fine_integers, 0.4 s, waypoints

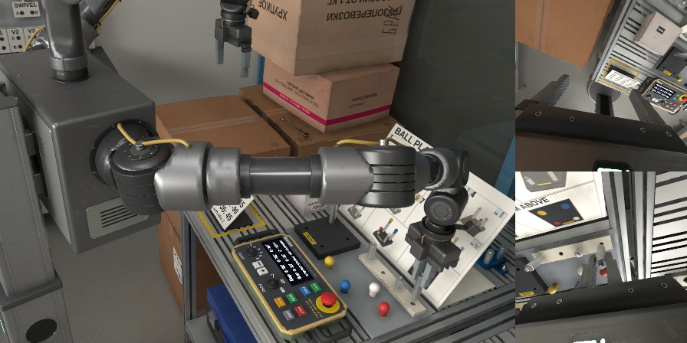R 595 -504 102, 0 0 -100, -21 -98 0, 17. L 552 188 376, 0 0 -100, 0 -100 0, 110. Base. Camera -219 -889 862, 54 65 -53, 79 -61 6
59470,-50430,10171,-31213,3246,-16,1693,55189,18817,37619,-31408,2,20,11000,0,0,0

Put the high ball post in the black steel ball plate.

60232,-44942,16020,-31215,3242,-2,2,55128,18885,37638,-31418,10,9,11000,1,0,5
